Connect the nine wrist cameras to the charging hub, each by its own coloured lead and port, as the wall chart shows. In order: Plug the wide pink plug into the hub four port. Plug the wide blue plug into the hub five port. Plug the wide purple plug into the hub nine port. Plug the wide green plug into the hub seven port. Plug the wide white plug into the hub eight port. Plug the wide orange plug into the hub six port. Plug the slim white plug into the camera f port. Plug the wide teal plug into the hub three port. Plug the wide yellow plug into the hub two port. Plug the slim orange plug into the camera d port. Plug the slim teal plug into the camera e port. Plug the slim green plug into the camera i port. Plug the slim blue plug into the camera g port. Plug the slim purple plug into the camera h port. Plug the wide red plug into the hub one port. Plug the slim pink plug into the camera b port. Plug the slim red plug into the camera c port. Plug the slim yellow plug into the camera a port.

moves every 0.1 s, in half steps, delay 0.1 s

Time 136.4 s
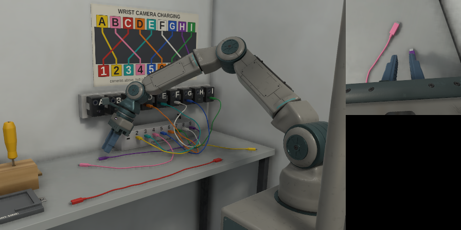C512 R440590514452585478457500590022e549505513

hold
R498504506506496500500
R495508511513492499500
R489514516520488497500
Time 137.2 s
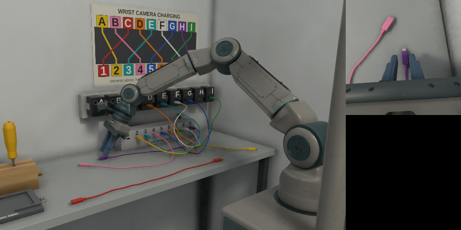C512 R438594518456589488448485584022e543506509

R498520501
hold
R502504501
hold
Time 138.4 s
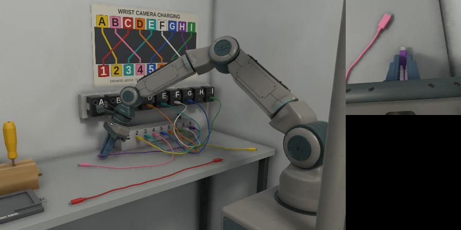C512 R439593517456589494453483586012e544502506

R582460469505522489500
R597470467506520485500
R604478465505518483500
R606480464504518485500
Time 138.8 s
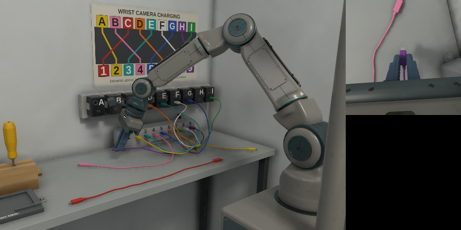C512 R458586510463593503464483592012e553485492

R606480464504518485500
R606480464505518483500
R605480466503518482500
R607480466503518482500
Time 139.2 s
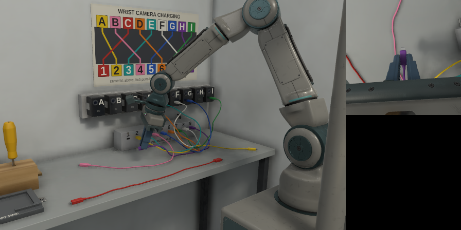C512 R480582503474596511475483595012e564474477

R609482475501518482500
R610484486501520484500
R610488502499522487500
R609490519501522490500
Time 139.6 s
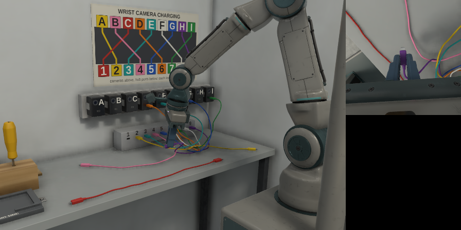C512 R503579500486598514487484598012e576467463

R606494538500522492500
R599498553499524496500
R593500562499524498500
R590498565501522498500
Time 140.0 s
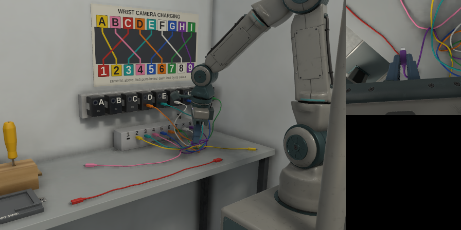C512 R524578510492598516503484599012e583465457

R589500567501522498500
R590500569500522500500
R589500569500524500500
R588498571500524500500
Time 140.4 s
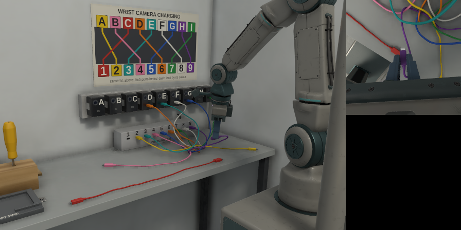C512 R542578525495598517519485597012e586465457

R578494576502524501500
R565488587503524503500
R542478595504526507500
R515470602506526510500
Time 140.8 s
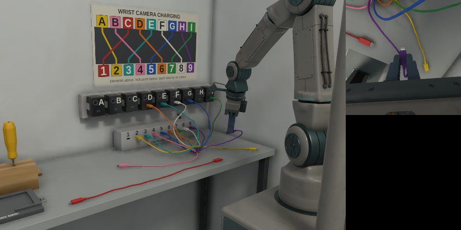C512 R556575543495598519537484592012e587466464

R489464603509524513500
R470460599510522515500
R461458595512520516500e498512549
R455458593512520516500
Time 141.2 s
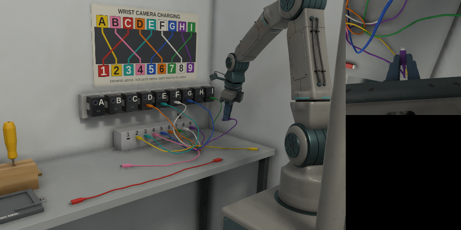C512 R551567564489596526553484583012e586469475

R454458595512520516500
R452456595513518514500
R458460588513518512500
R464466577511516512500
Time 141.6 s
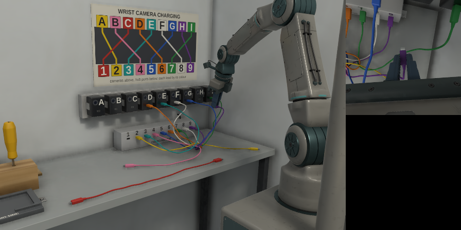C512 R542559583484592535566483573012e583473485

R468476560508516509500
R475490545505516504500
R481500530504516501500
R486502519502514501500
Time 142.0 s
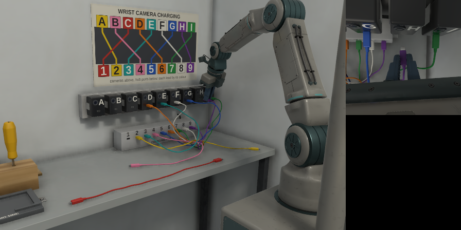C512 R536556593485590541574483565012e579476491

R490502512502510501500
hold
hold
hold
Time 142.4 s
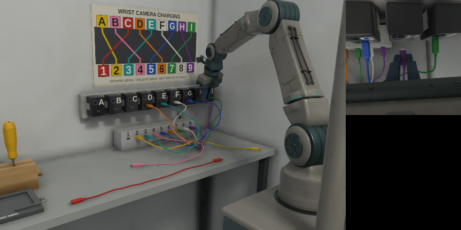C512 R535556595487590542577483561012e577477492

hold
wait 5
R499500502495500505500
R496500505489500509500
R496500507485500515500
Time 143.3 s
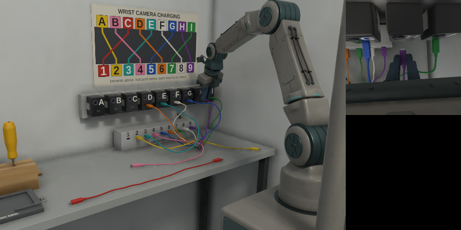C512 R535556595484591539578488562012e578478494

R493500509482498518500
R493500509485498515500
R493502510491500510500
R488500511
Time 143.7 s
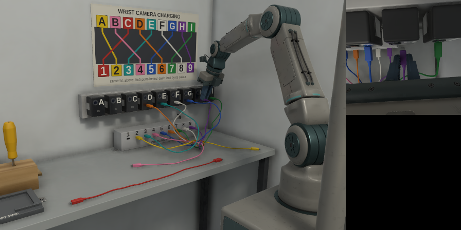C512 R533556597474592530578502563012e580480499

R487500515
R486500519
R482500520
R482500518
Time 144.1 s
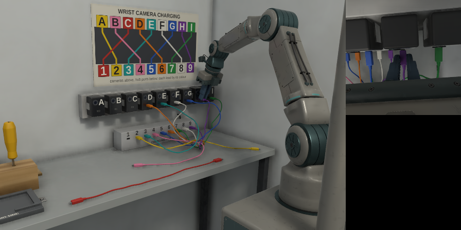C512 R532556599475593528578502562012e579483502

R487500511
R493500504
R499500498
R499500496
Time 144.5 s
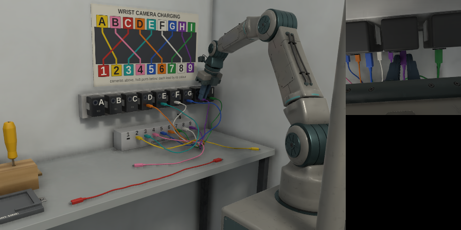C512 R532556599475592529578502562012e579482502

R499500496
hold
hold
R499500496498498499510
R499500496498498499507
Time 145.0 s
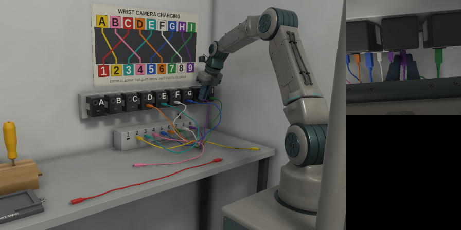C512 R532556599474592530578502562013e580482501

hold
hold
R505494497500504500500
R512482489500510500500
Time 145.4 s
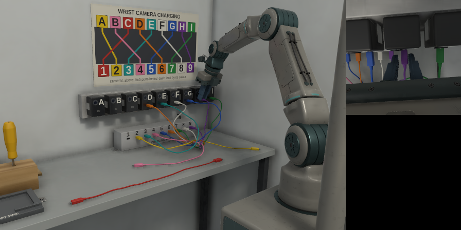C512 R532556598474592529578502563019e580481501

R519478470502518501506
R524486446502528501500
R525502428502534501500
R522518415500536500500
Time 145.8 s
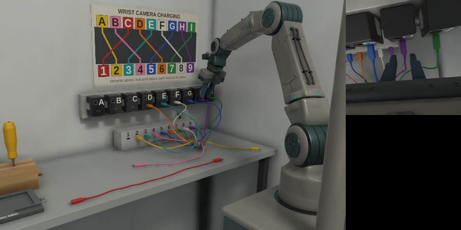C512 R536553590479592534587502549025e580474489

R521530410500536500500
R519534410500538500500
R519534412500538500500
R516532415500536500500
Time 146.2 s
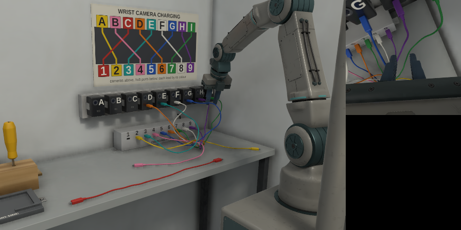C512 R541559572489592539597502524025e580469473

R513532418500536500500
R510532420500538500500
R508532421500538500500
R507532425500538500500
